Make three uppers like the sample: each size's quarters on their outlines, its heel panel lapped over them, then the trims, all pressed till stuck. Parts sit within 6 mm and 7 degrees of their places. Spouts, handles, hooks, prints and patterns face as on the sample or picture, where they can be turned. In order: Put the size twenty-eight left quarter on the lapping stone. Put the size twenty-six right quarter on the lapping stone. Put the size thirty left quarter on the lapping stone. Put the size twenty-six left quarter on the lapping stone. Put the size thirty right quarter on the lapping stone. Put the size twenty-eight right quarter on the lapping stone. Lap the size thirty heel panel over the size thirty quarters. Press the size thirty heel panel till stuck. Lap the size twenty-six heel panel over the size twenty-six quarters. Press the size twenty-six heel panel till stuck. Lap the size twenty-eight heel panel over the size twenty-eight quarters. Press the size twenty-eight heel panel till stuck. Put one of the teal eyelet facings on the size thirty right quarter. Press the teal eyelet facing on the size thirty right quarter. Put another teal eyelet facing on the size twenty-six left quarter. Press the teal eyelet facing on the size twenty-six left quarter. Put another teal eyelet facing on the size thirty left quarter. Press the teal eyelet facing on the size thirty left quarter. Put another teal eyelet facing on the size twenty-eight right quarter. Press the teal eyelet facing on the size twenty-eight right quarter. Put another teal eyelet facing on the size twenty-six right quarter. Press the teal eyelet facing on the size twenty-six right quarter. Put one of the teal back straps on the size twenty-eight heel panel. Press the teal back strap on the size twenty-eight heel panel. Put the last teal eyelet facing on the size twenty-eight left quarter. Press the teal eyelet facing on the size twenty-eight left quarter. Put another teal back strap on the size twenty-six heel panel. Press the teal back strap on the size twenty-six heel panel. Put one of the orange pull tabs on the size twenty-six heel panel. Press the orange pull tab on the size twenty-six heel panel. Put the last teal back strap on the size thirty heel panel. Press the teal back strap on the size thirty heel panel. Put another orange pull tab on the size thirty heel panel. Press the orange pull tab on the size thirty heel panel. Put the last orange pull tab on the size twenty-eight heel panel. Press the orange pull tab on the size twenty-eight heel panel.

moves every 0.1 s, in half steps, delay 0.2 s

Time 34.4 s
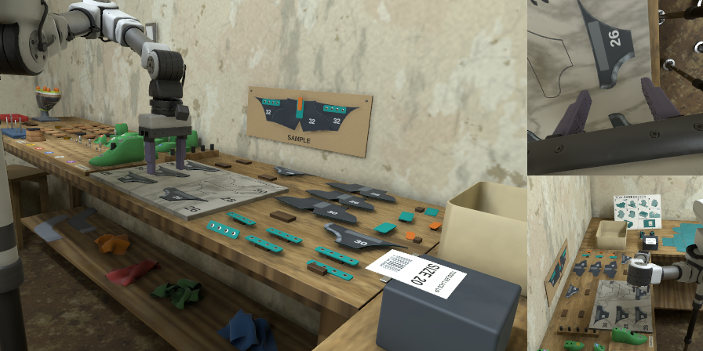C514 R453552462500600500436500423069e393463524

B495456499
B495456499
B495456499
B495456499
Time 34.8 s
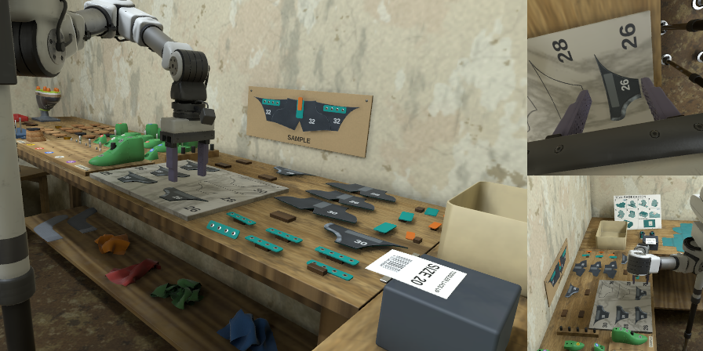C514 R466552452500600500436500423069e404463515

B495458499
B495460499
B495461499
B496463499
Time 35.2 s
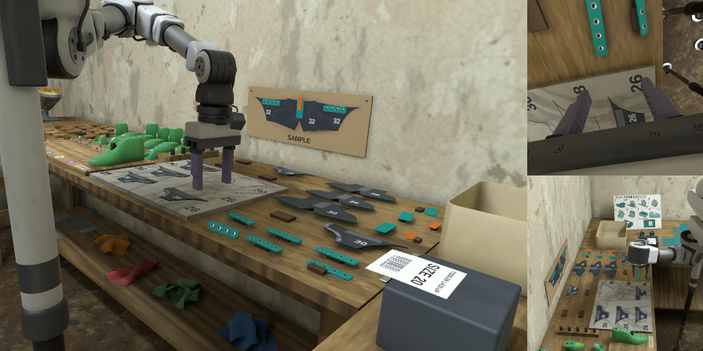C514 R481552440500600500436500423069e419463503

B496466500
B497469500
B497472500
B497475499
